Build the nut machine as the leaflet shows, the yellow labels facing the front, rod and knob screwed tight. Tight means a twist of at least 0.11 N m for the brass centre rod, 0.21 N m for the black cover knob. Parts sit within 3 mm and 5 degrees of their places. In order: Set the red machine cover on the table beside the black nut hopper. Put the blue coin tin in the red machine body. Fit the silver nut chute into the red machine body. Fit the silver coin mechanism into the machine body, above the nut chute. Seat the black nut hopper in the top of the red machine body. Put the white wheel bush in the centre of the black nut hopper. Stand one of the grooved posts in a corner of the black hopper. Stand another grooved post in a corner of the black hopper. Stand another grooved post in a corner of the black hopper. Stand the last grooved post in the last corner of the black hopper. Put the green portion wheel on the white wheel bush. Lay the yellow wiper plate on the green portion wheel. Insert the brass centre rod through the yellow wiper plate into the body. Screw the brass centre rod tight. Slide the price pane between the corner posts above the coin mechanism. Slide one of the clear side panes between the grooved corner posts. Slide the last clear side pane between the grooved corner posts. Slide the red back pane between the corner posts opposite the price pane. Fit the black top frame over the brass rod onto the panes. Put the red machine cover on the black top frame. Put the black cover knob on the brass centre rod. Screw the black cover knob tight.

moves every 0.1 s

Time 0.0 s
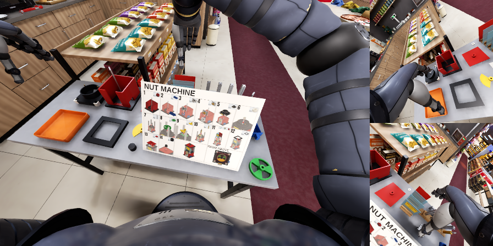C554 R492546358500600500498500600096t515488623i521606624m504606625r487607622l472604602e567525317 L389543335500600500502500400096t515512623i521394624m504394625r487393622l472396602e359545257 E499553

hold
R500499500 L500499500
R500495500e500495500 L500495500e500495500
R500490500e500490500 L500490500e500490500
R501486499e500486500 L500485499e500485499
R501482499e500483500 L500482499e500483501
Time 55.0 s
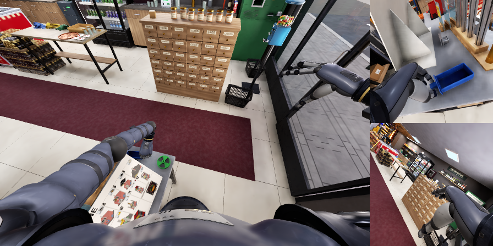C554 R586563337475582551464443573096t515488623i521606624m504606625r487607622l472604602e619595242 L425696333475597501505500600005t515468624i515438625m506457574r490460566l479461559e430601299 E499553

Lt500496500i501505500
Lt500496500i501505500
Lt500495498i501507498
Lt502483493i503518492m500500498r500499498l500500498
Lt503472487i505528486m500500497r500500497
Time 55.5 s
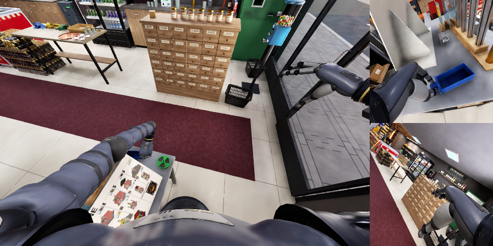C554 R586563337475582551464443573096t515488623i521606624m504606625r487607622l472604602e619595242 L425696333475597501505500600002t515466624i516442625m506457574r490460566l479461559e430601299 E499553

Lt504469486i506529485m500500497r500500497l501500497
Lm500500497r500500497
Lm500500497r500500497l501499498
Lm500500497r500500497l500500498
Lm500500497r500500497l500500498
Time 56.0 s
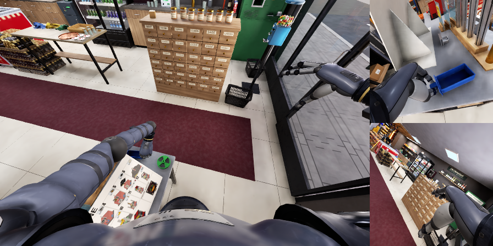C554 R586563337475582551464443573096t515488623i521606624m504606625r487607622l472604602e619595242 L425696333475597501505500600001t515465624i516443625m506456569r490460561l479460555e430601299 E499553

hold
L500495500m500500497r500499497l500499498
L500485500
L499474500m500500497l500499498
L499464500r499499499
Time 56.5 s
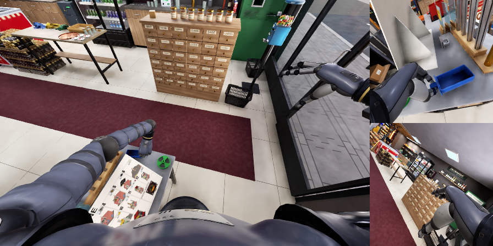C554 R586563337474582551464443573096t515488623i521606624m504606625r487607622l472604602e619595242 L425690333474597502506500600001t515465624i516443625m506456565r491459557l479459552e420599298 E499553

L499458500e463481501
L500455499m500499499r499499499l500499499
L501453499
L501453500e477477503
L500453501r500498499e480469508
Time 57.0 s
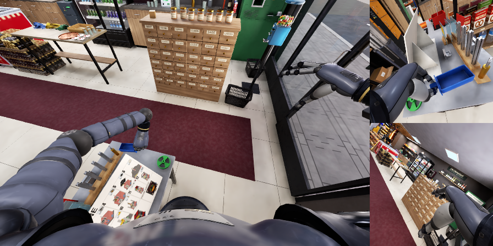C554 R586563337474582551464443573096t515488623i521606624m504606625r487607622l472604602e619595242 L425665333475597502506499600001t515465624i516443625m506455563r490458556l478458551e402588299 E499553

L499453501e482462511
L500454500e485459511
L500454500e488458509
L500455500e491458508
L500458500e494459507
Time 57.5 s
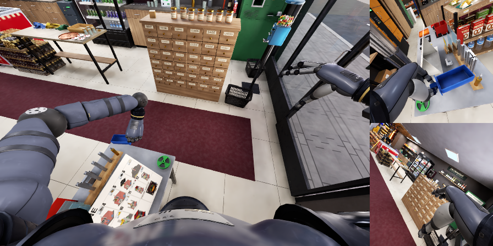C554 R586563337475582551464443573096t515488623i521606624m504606625r487607622l472604602e619595242 L425640333475597502506499600001t515465624i516443625m506455563r490457556l478458551e394566303 E499553

L500465500e497467505
L500473500e498474503
L500484500e500483502
L500493501e501493501
Le501499501
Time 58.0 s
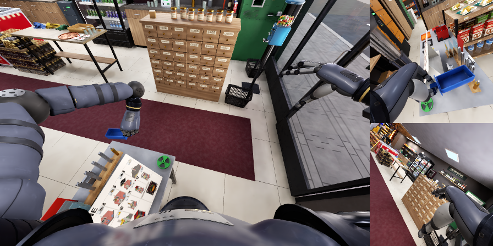C554 R586563337475582551464443573096t515488623i521606624m504606625r487607622l472604602e619595242 L425628333475597502505500600001t515465624i516443625m506455563r490457556l478458551e392554305 E499553

hold
hold
hold
B500500502
B500500508
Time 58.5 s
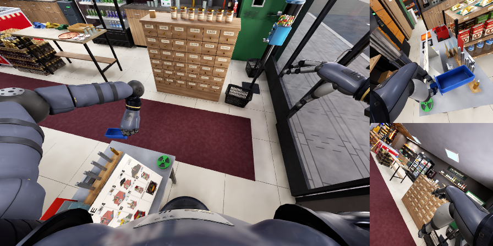C554 R586562337475582551464443573096t515488623i521606624m504606625r487607622l472604602e620594243 L425626333475597501505500600001t515465624i516443625m506455563r490457556l478458551e393553305 E499553

B500500518
B500500528
R498500501 L498500499 B500500537
B500500545
R498499500 B500500553
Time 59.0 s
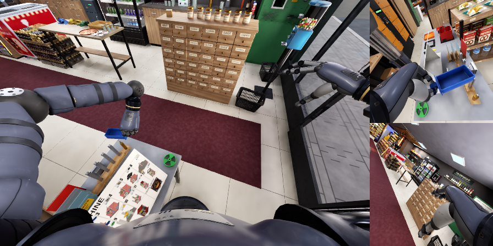C554 R585562337474582551464443573096t515488623i521606624m504606625r487607622l472604602e619594243 L425626333475597501505500600001t515465624i516443625m506455563r490457556l478458551e392553305 E499553

L499500500 B500500560
B500500566
L499500499 B500500570
R499500500 L499500499 B500500574
B500500578
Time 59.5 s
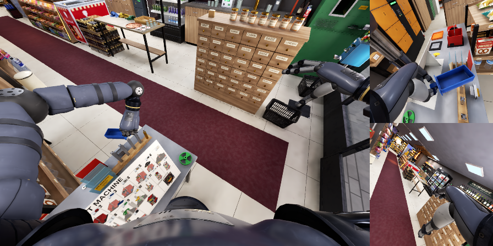C554 R585562337475582551464443573096t515488623i521606624m504606625r487607622l472604602e620594243 L424627332475597501505500600001t515465624i516443625m506455563r490457556l478458551e392553304 E499553

B500500580
B500500580
B500500579
B500500578
B500500576
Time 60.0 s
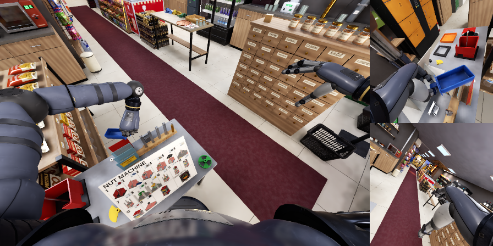C554 R585562337475582551464443573096t515488623i521606624m504606625r487607622l472604602e620594243 L424627333475597501505500600001t515465624i516443625m506455563r490457556l478458551e392553304 E499553

B500500572
Lt505469486 B500500567
B500500561
B500500554
B500500547
